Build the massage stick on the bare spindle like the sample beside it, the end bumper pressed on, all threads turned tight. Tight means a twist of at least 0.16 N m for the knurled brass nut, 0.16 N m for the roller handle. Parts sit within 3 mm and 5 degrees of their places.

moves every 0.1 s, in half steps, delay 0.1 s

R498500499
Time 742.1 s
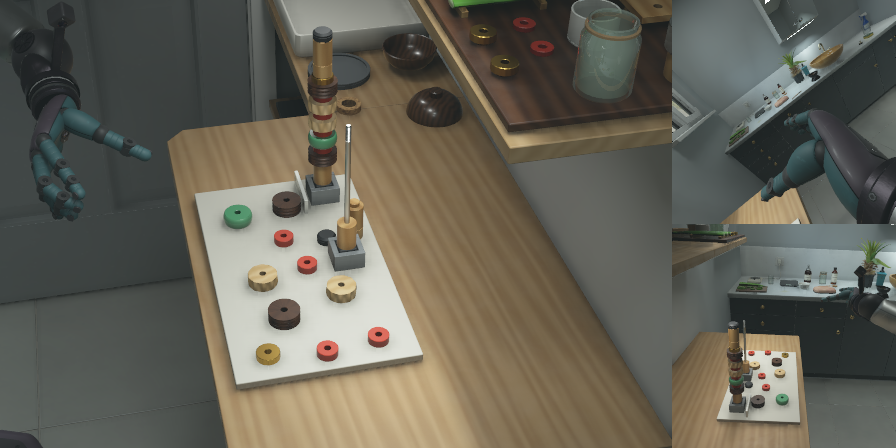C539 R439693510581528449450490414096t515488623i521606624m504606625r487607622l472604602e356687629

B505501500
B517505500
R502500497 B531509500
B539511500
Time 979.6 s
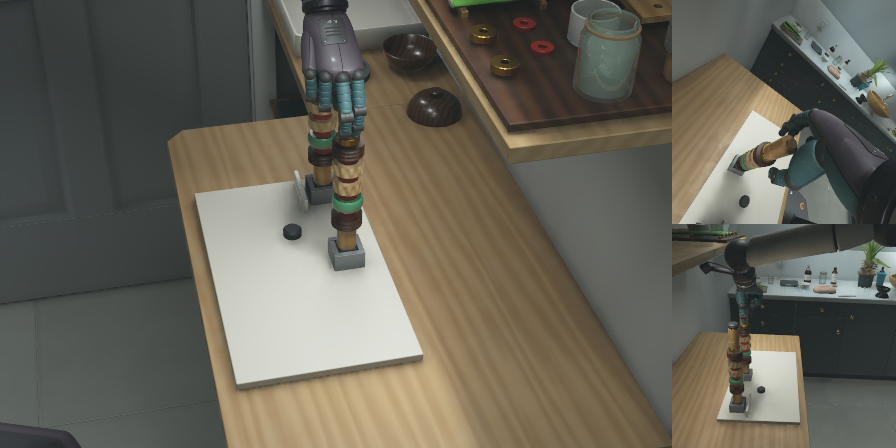C539 R506704560500600500522500402052t515513624i524580626m507580625r490540566l479538559e413630592

R439508490500464500500
R446516494500474500500
R453528502500480500500
R456544511500472500500
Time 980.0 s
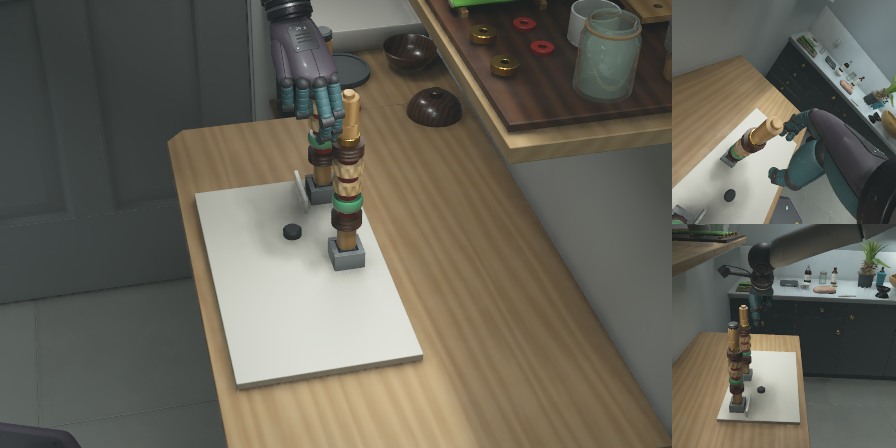C539 R496707559500600500540500408052t515513624i524580626m507580625r490540566l478539559e401620592

R457554517500462500500
R460560519500454500500
R466560521500452500500
R472560520500450500500
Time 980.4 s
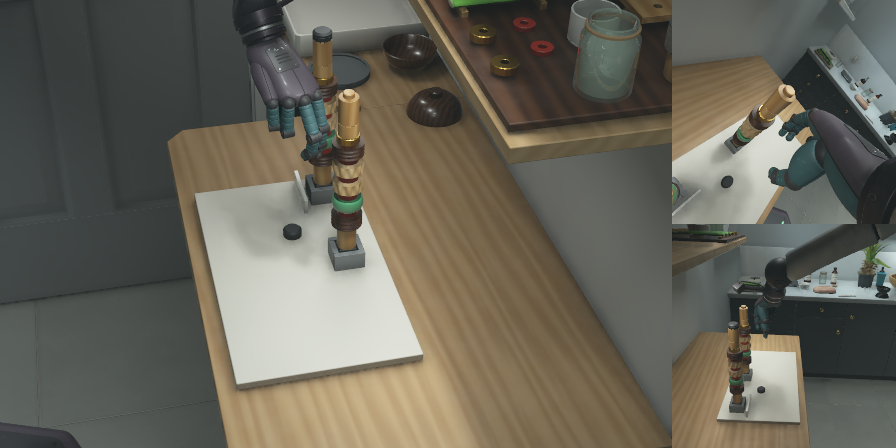C539 R490716562500600500560500420052t515513624i524580626m507580625r490540566l478539559e397617592

R476558520500450500500
R482556519500450500500
R486556520501450498500
R489556519501450498500
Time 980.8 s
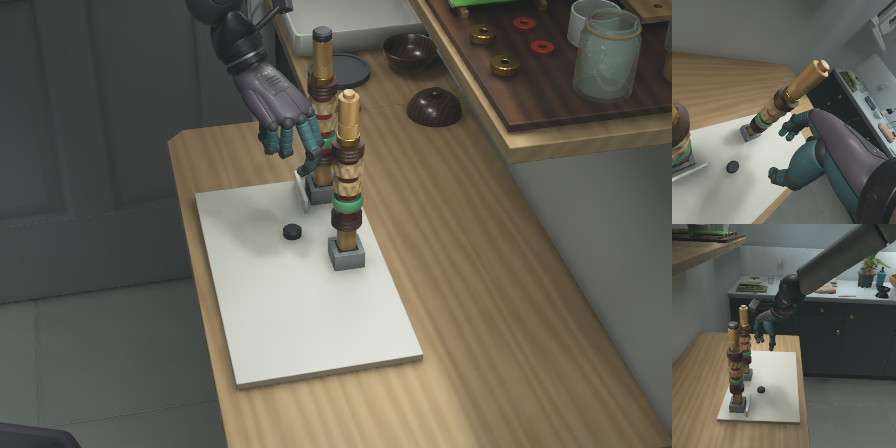C539 R488725565500600500578500438052t515513624i524580626m507580625r490540566l478539559e397616591

R492556519501450498500
R495556518500450500500
R498558521500450500500
R500558522500448500500
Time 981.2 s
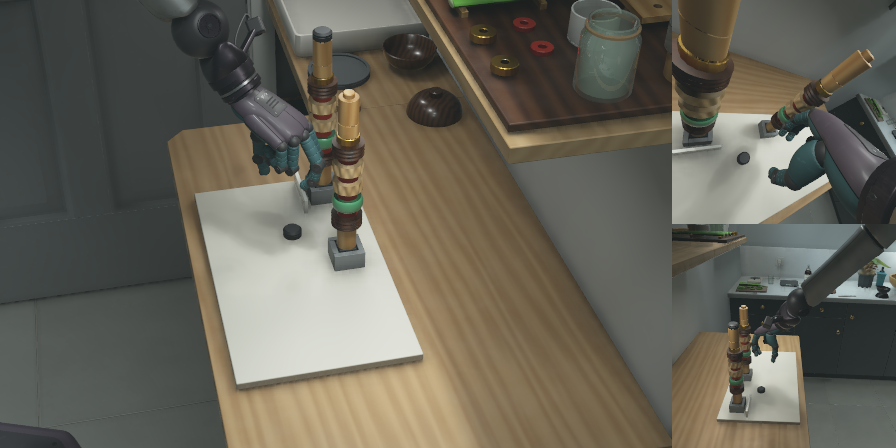C539 R487736569500600499594500466052t515513624i524580626m507580625r490540566l478539559e403618587

R501562523501450498500
R503566521503450499500
R504566519503454499500
R504560515502462501500
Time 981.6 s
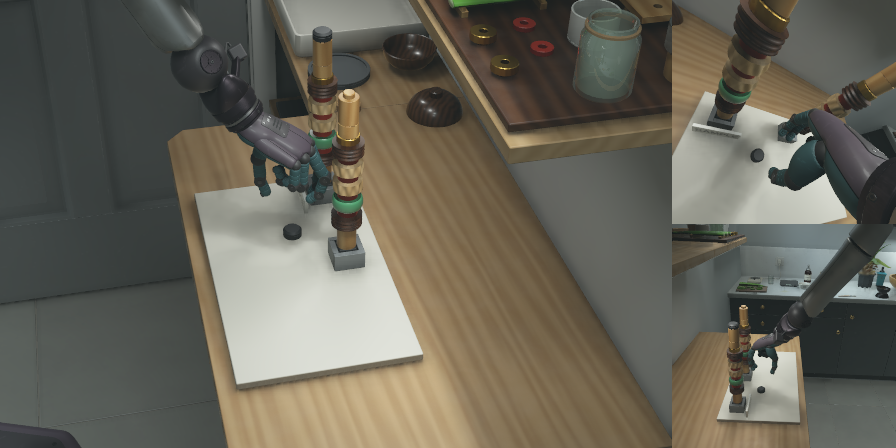C539 R488745573500600500600500491052t515513624i524580626m507580625r490540566l478539559e410620583

R502550511500472500500
R500538507
R499524504
hold
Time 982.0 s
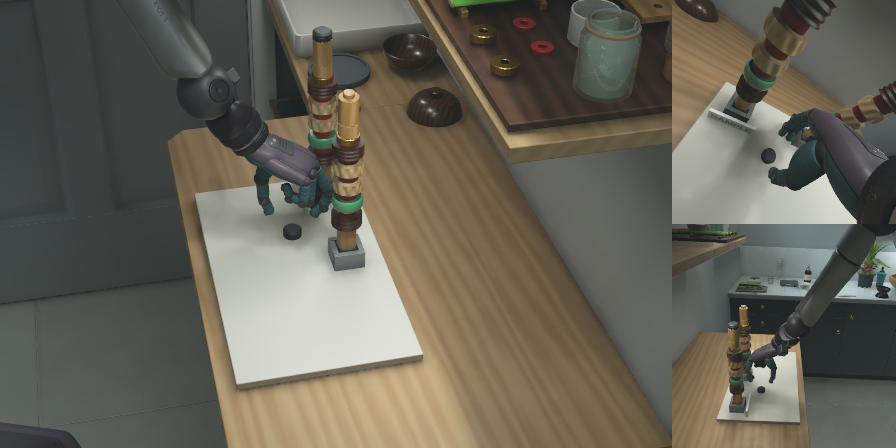C539 R488754575500600500600500506052t515513624i524580626m507580625r490540566l478539559e417625580

R498504499
hold
hold
hold
hold
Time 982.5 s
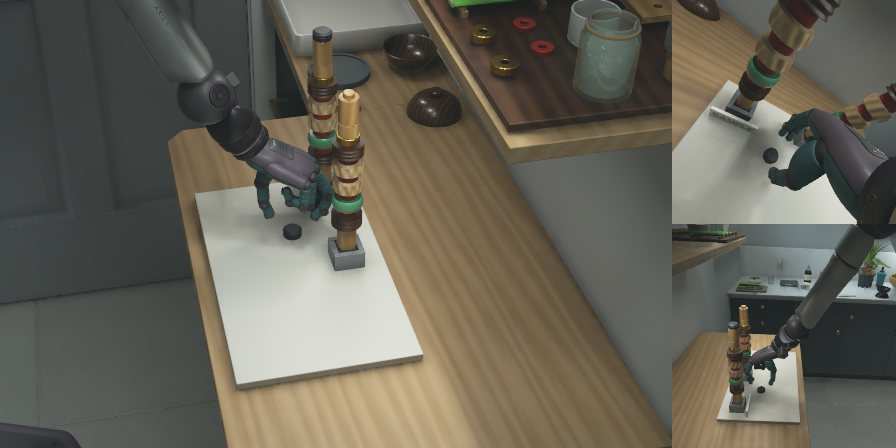C539 R488755575500600500600500506052t515513624i524580626m507580625r490540566l478539559e418627581

hold
hold
R497500498
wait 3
R498520496t500505500i500495500m499495500
R498540496
R498546496t500505500i500495500m500495500
R498536499t500504500i500494500m500495500
